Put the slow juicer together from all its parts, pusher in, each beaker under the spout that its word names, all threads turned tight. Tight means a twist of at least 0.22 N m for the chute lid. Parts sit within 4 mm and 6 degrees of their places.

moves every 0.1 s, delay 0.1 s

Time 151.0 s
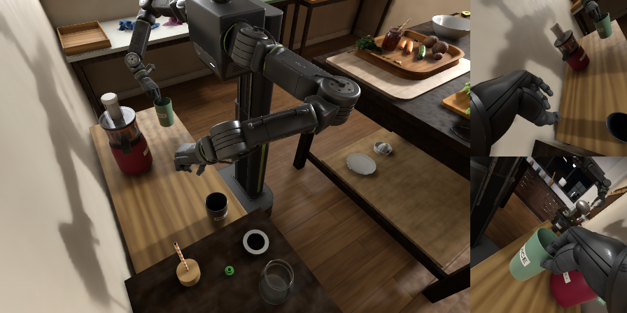C547 R406675508517596479563473427000t512533604i520544606m505546605r492535548l482535543e403594586 L468628362487599506590514459020t512484604i517439605m504462598r492466555l482467550e558588382

R495501499500502500500
R485505496500505500500
R472509493500508500500
R461513489500511500500
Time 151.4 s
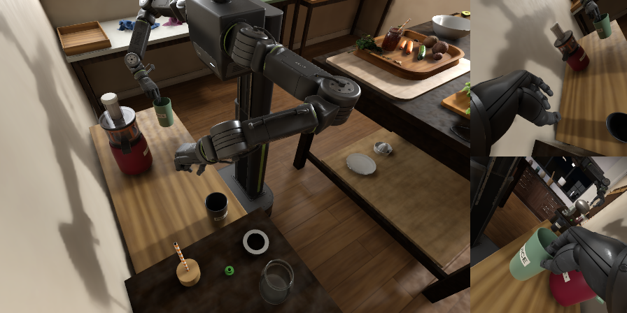C547 R404676507517596479561473425000t512533604i520544606m505546605r492535547l482535543e401595585 L468628362487599506590514459020t512484604i517439605m504462598r492466555l482467550e558588382

R454515487501513500500
R450516486501514500500e485510479
R449517485501515500500
R449517485501515501500
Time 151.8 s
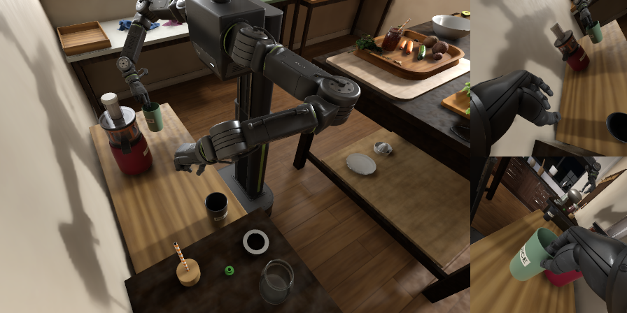C547 R389681503515596478550473418000t512533604i520544606m505546605r492535547l482535543e397598578 L468628362487599506590514459020t512484604i517439605m504462598r492466555l482467550e558588382

R451516483501514501500e490521477
R455516479501512501500e492525476
R462515474500509500500t504518493m500491495r499501500e494528474
R471513470500506500500e495529472
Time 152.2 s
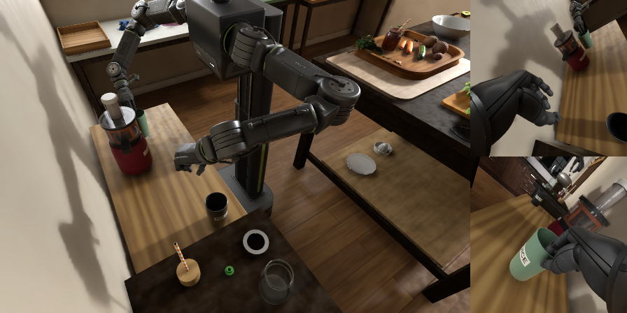C547 R374686498512597477538474411000t512533604i520544606m505546605r492535547l482535543e394605571 L468628362487599506590514459020t512484604i517439605m504462598r492466555l482467550e558589382

R479511468500504500500e495526471
R486510468
R491507474
R495504484
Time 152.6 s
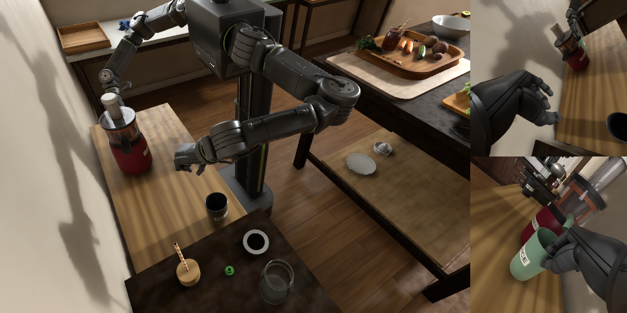C547 R366690488511597476534474409000t512533604i520544606m506546605r491536547l482535543e392613562 L468628362487599506590514459020t512484604i517439605m504462598r492466555l482467550e558588382

R498501493
hold
hold
hold
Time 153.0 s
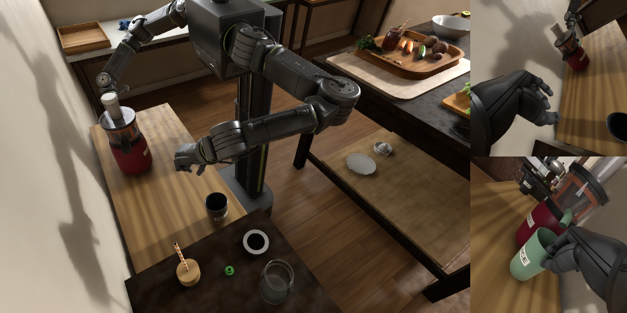C547 R365691485511597477533474409000t512533604i520544606m506546605r491536547l482535543e391613560 L468628362487599506590514459020t512484604i517439605m504462598r492466555l482467550e558588382

R501502501500500501500
R502505501
R502507501
R502506501
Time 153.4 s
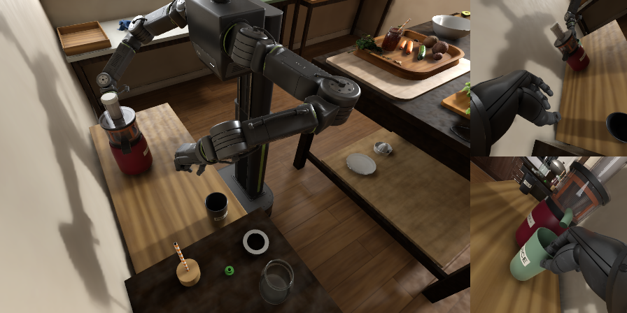C547 R365692485510597477534475409000t512533604i520544606m506546605r491536547l482535543e392614560 L468628362487599506590514459020t512484604i517439605m504462598r492466555l482467550e558588382

R501504500
hold
hold
hold
